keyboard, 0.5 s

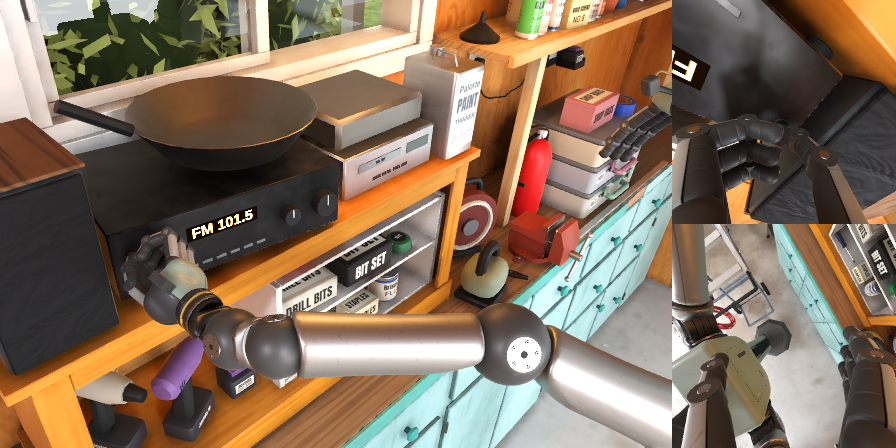R 498 390 762, -25 96 -12, -29 4 96, 126, tips 0 -75 145, 23 74 147, 0 74 147, -23 74 147. L -286 513 664, -74 0 68, -58 51 -63, 0, tips 0 -2 143, 23 -11 109, 0 -11 108, -23 -11 109. Camera 614, 2 55 83, 100 -3 0

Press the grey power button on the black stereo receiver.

R> a1 w3 L> d24 f1 s29 thumb 0 1 1
